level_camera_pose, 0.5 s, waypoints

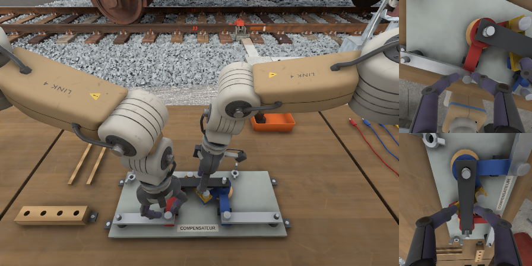R 2 474 285, -21 98 -2, -6 -3 -100, 30, tips 0 -23 145, 0 24 147. L -86 483 199, 0 100 0, 94 0 35, 22, tips 0 19 146, 0 -19 146. Base. Head 0 45. Camera 540, 0 71 71, 100 0 0
R501618321479598498494497400030t500500500i500500500 L479621300500600500594500535022t500500500i500500500 B500500500 E500500

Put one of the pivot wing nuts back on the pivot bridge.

R513603327490599507430498428044t500493501i500507500 L457620321500600500600500495042t500511500i500489500
